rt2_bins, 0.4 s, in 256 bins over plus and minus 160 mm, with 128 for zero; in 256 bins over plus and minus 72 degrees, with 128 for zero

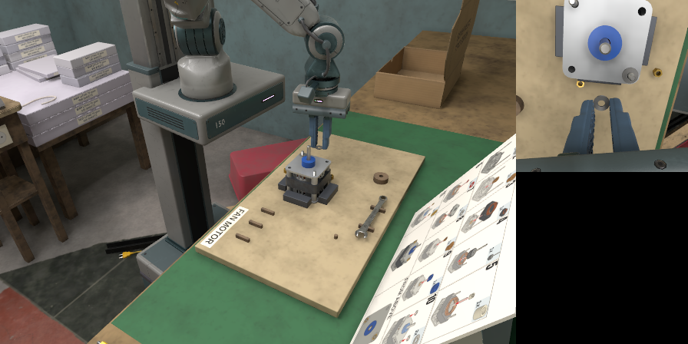R 470 -49 107, 0 0 -100, -95 -32 0, 14. Camera 890 -704 545, -57 61 -55, 75 65 -5

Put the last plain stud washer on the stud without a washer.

0 147 89 169 128 128 143 229
